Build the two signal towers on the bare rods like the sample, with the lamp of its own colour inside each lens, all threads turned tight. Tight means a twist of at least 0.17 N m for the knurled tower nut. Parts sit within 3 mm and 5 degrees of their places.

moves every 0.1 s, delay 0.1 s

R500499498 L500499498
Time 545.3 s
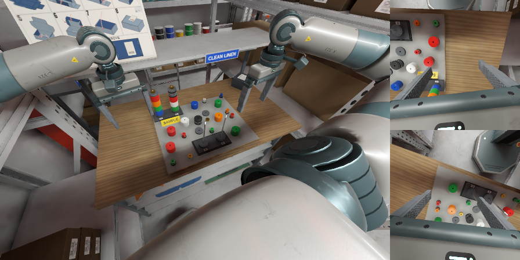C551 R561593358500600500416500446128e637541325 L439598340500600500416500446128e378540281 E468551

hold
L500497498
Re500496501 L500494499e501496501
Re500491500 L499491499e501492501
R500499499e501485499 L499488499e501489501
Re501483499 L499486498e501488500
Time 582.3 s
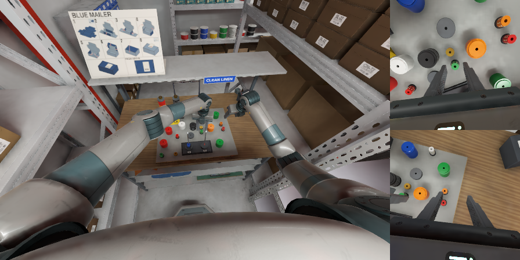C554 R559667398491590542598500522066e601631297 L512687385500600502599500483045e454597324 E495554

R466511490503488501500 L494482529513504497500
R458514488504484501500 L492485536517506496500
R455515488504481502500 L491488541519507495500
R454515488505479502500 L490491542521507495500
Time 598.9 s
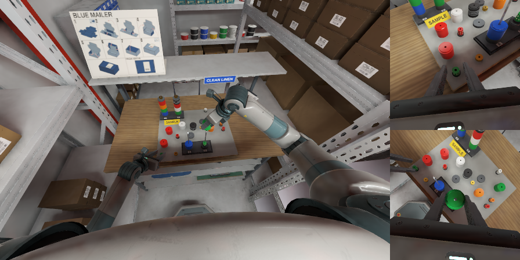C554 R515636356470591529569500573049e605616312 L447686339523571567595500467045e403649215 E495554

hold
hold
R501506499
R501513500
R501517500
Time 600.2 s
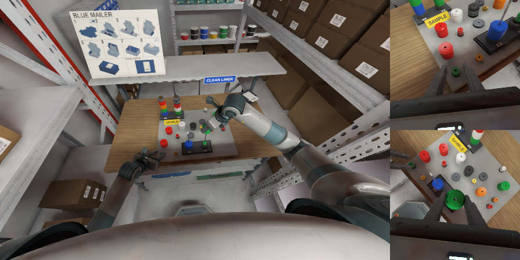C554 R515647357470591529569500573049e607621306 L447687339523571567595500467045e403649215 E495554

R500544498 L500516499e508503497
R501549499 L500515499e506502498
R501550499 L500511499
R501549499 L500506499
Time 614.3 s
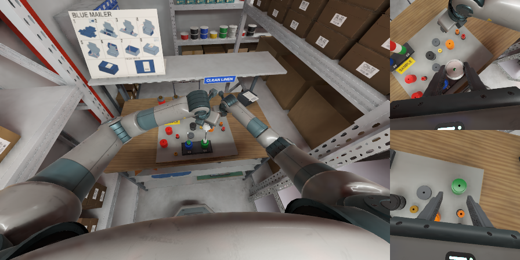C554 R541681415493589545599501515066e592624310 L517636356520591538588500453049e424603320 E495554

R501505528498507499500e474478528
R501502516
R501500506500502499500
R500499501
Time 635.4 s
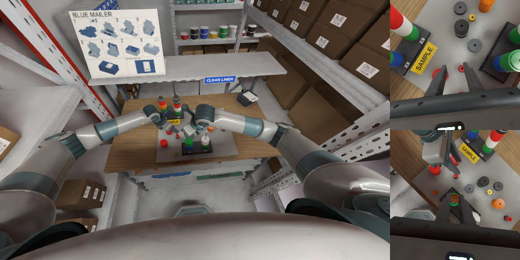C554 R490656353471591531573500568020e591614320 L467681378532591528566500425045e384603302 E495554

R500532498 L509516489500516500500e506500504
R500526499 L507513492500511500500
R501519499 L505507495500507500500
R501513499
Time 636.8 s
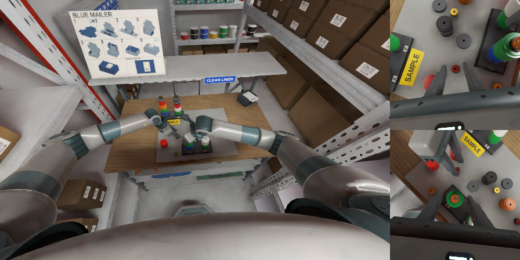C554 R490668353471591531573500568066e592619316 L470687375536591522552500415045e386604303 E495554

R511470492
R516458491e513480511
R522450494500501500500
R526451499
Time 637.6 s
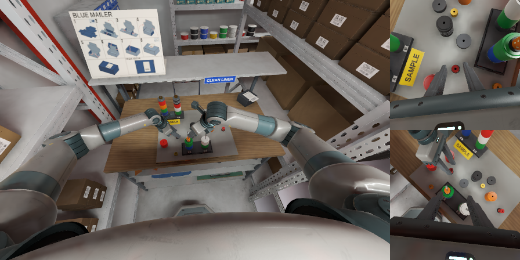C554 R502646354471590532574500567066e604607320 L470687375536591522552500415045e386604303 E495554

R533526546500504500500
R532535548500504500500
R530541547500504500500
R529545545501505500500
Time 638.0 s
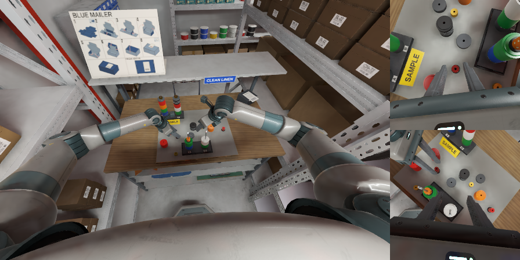C554 R513655369473591532577501564066e610607316 L470687375536591522552500415045e386604303 E495554

R528548544501505500500
R528549542501504500500
R526548539501503499500
R523544535501503500500
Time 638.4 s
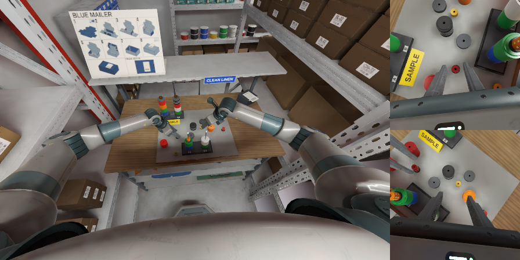C554 R521669382474591533580501560066e610609314 L470687375536591522552500415045e386604303 E495554

R518535527
R513525520501502500500
R507514511
hold
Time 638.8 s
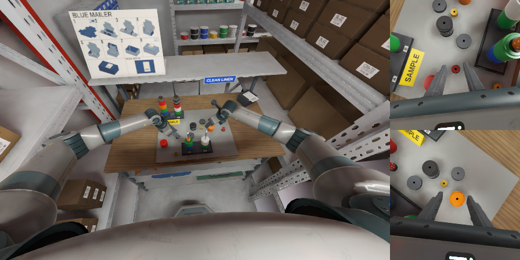C554 R528682393475591534582501558066e608612313 L470687375536591522552500415045e386604303 E495554

hold
hold
hold
hold
L500503499
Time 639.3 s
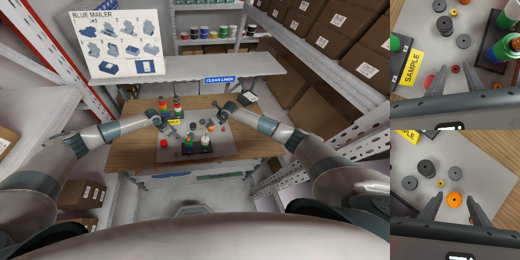C554 R528683394476591535582500557066e608612313 L470687375536591522552500415045e386604303 E495554

L500508499
L500514498
L500516498
L500515499
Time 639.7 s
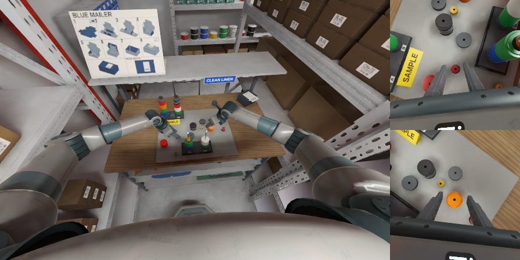C554 R528683394476591535582500557066e608612313 L470691375536591522552500415045e387606303 E495554

L500512499
hold
hold
hold
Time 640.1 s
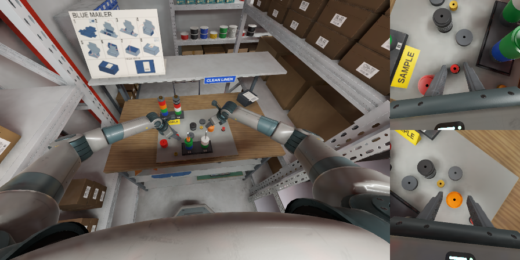C554 R528683394476591535582500557066e608612313 L470694375536591522552500415045e388607302 E495554

L500499499500500500471
hold
hold
hold
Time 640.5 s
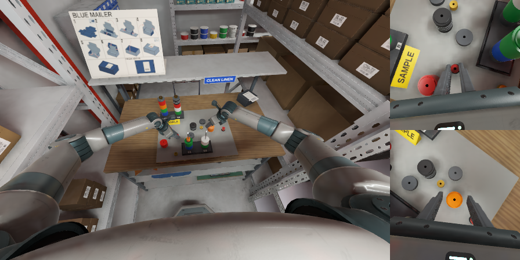C554 R528683394476591535582500557066e608612313 L470694375536591522552500415020e388607302 E495554

hold
L500499499501500500495
L500498498
L500492498
L501484498
L506471497500499500500
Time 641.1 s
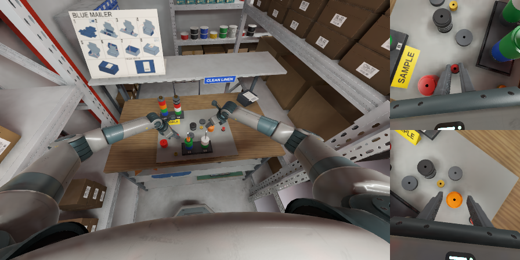C554 R528683394476591535582500557066e608612313 L470693375536591523552500415020e387606302 E495554

L512460495500497500500
L520451492499495500500
L527446489499494500500
L532443487500493500500
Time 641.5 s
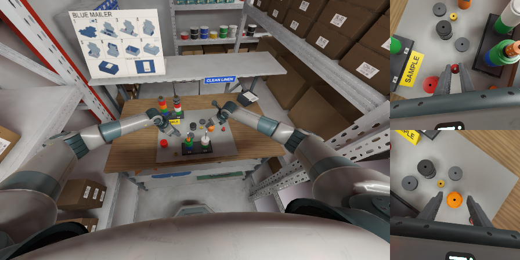C554 R528683394476591535582500557066e608612313 L474680373535591524556500417020e386602305 E495554

L535444485500492500500
L536444484500491500500e515485519
L537446482500490500500e520485521
L539448480500490500500
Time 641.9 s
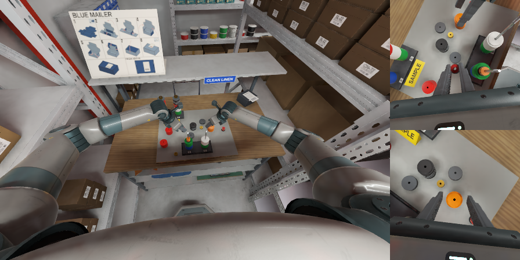C554 R528683394476591535582500557066e608612313 L486662369533591527563500423020e390597310 E495554

L540450479500491500500
L544453478500491500500
L546458477500492500500
L547467478500493500500
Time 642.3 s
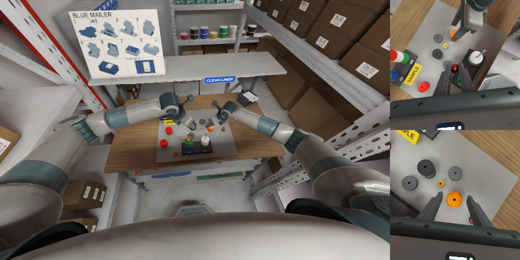C554 R528684394476591535582500557066e607612313 L499646362530591530571500430020e401594318 E495554

L545477479500494500500
L538487483500495500500
L528493488
L516497493
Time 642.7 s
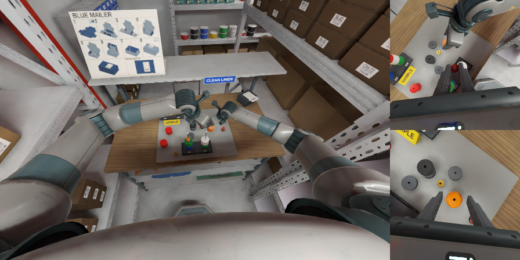C554 R528684394476591535582500557066e607612313 L514639356527591532576500435020e414594323 E495554

L507499496
L502499498500500499500
hold
hold
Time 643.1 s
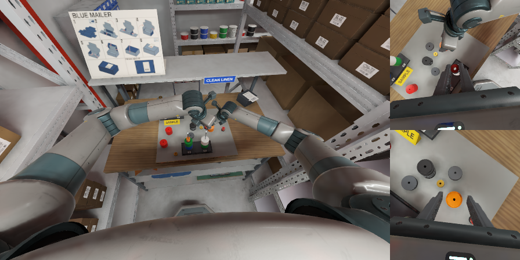C554 R528684394476591535582500557066e607612313 L517638355527591532576500436020e416594323 E495554

hold
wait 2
L498499499
hold
hold
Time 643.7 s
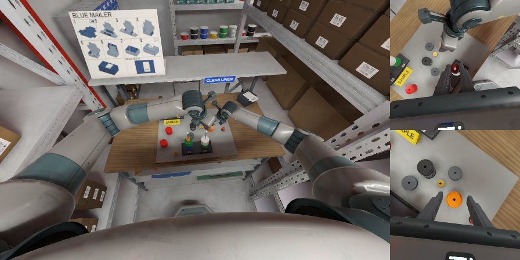C554 R528684394476591535582500557066e607612313 L517638355527591532576500436020e416594323 E495554

L498499498
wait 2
L499499499
L499502499
L500508499
L500513499
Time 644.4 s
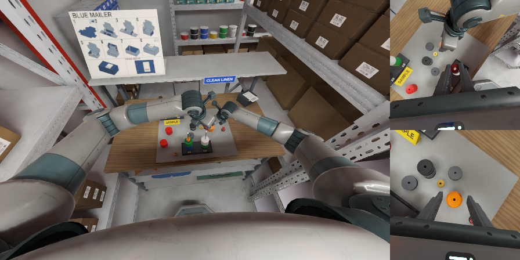C554 R528684394476591535582500557066e607612313 L516639355527591532576500435020e416595323 E495554

L500513499
L499512498
L499510498
L499511499
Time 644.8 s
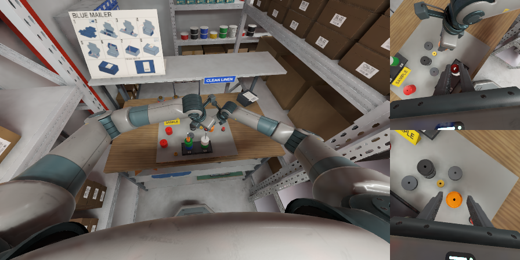C554 R528684394476591535582500557066e607612313 L517643355527591532576500435020e415597321 E495554

L499515499
R499500499 L499524499
R499504499 L499534498
R499510499 L499539499
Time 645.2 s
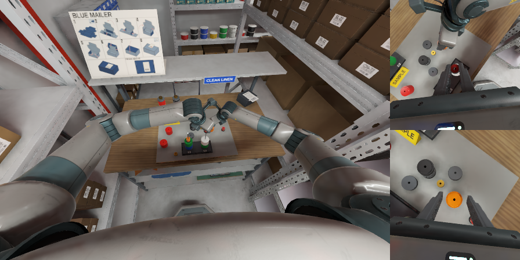C554 R528684394476591535582500557066e607612313 L517649355527591532576500436020e415601319 E495554

R499516499 L499539499e499517490
R499519499 L499535499
R500519498 L499529499
R500516498 L499523498
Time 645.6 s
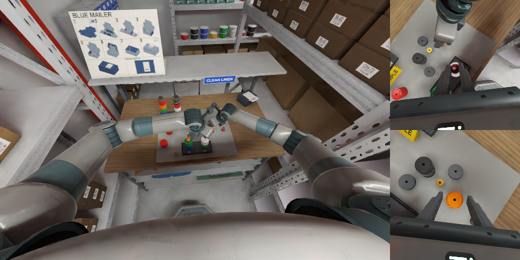C554 R528689394475591535582500557066e605614312 L517662356527591532576500436020e415606316 E495554

R500512499 L499516498
R499507499 L499509499
hold
L499501499
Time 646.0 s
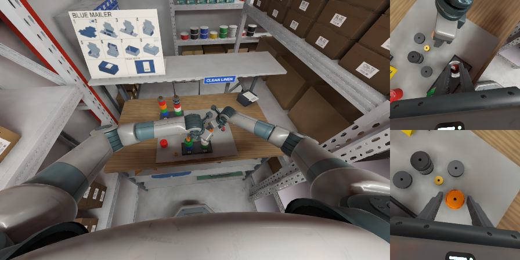C554 R528693394476591535582500557066e604616312 L517668355527591532576500436020e415609315 E495554

hold
R499499499500500500478 L499500498500500500540
L499500498500500500540
L499499499500500500529
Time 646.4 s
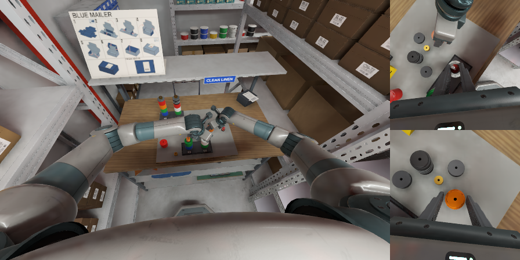C554 R528693394476591535582500557049e604616312 L517668355527591532576500436037e415609315 E495554

hold
R499499499500500500495
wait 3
R499496499 L498496497
R499492499 L495490495
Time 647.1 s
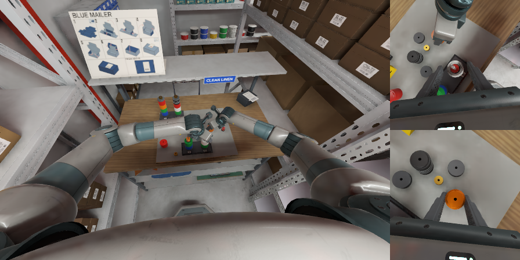C554 R528693394476591535582500557049e604616312 L516668355527591532576500436066e415609315 E495554

R498484497 L489479492
R496476495e505490506 L482467490500499500500
R493468492500499499500 L474460492500497500500
R489461488 L467459499500496500500
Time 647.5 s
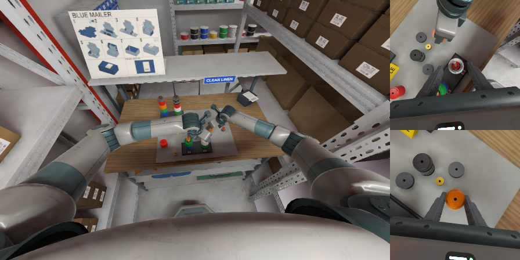C554 R527690393475591535582500557049e605614312 L514662353527591532577500436066e412607315 E495554

R484457484500498500500 L460466510500494500500
R480455481500498500500 L454477522500492500500
R478455479500497500500 L450491532500491500500
R477455478500497500500 L448504538500490500500e469489491
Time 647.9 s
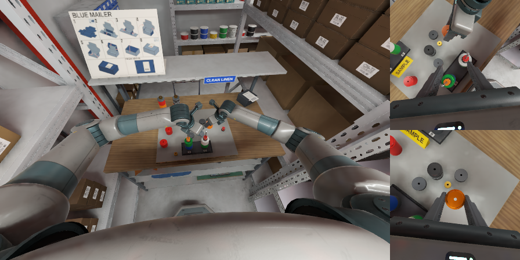C554 R523676389475590535581500559049e608610314 L502651356525590534580500441066e402600315 E495554

R477455477500497500500 L447515540500489500500
R477456476499497500500 L447524540500488500500
R476457476499496500500 L448532537500487500500
R476457476500496500500 L449538532501487500500
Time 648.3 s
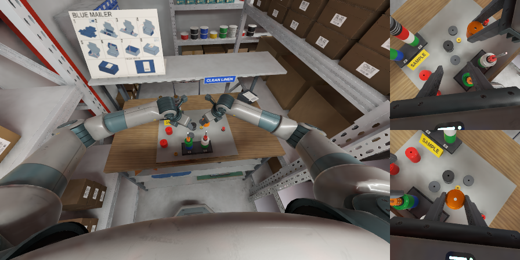C554 R515660381474591534579500562049e607606318 L483656371521591537588499452066e391599310 E495554

R475458474500496500500 L451542528501488501500
R474459473500497500500 L451545525501489501500
R473461471499497500500 L454545522501490500500
R472464470499497500500 L456543519501491500500
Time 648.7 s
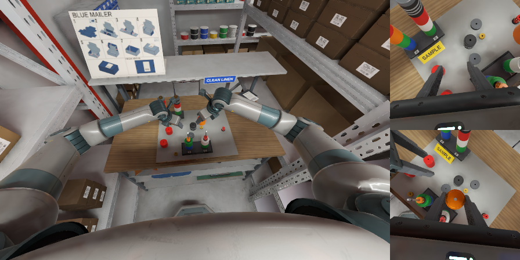C554 R507647373473590533576500565049e603603323 L467670380515591539594500465066e387603304 E495554

R471469468500497500500 L463536516501493500500
R469474466500497500500 L472527512500495500500
R470482465500497500500 L482517508
R473490468 L490508503500498500500
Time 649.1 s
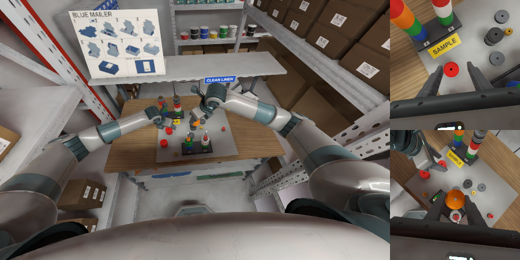C554 R497637362472591532574500567049e595601327 L455682386512591540596499472066e386606301 E495554

R479497473
R485501479500499500500
R490502486
L501499499
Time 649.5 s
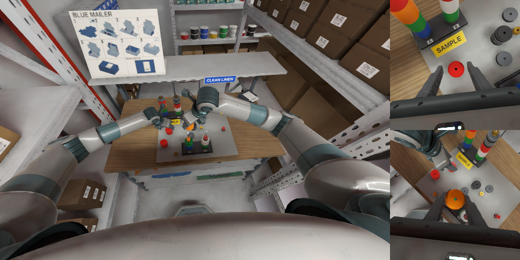C554 R490636354471591531573500569049e589603328 L453683386512591540596499473066e385607300 E495554

hold
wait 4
R501499498 L501499499
L502499499
hold
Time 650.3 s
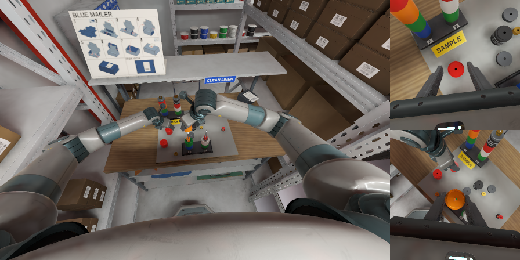C554 R489636353471591531573500569049e589604328 L453683386512591540596499473066e385607300 E495554

R501500499
hold
hold
hold
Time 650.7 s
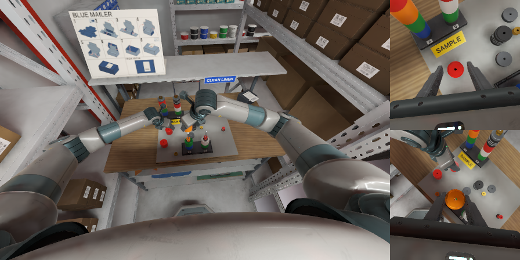C554 R490636353471591531573500569049e589604328 L454683386512591540596499473066e386607301 E495554

R501506499 L500498499
R501512499
R501516499
R501515499
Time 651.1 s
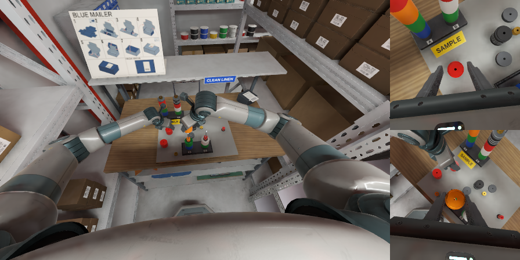C554 R490639353471591531573500569049e589605327 L454683386512591540596499473066e386607301 E495554

R501512499
R501510499
R501509499
R500510499
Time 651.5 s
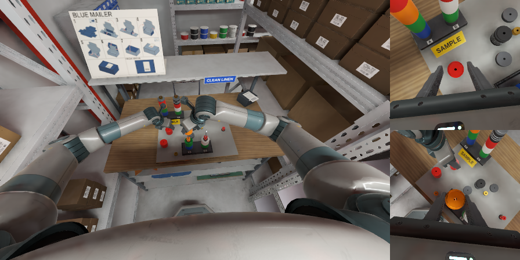C554 R490644353471591531573500569049e590607325 L454683386512591540596499473066e386607301 E495554

R500516499e503504496
R500524499
R501533499
R500538499
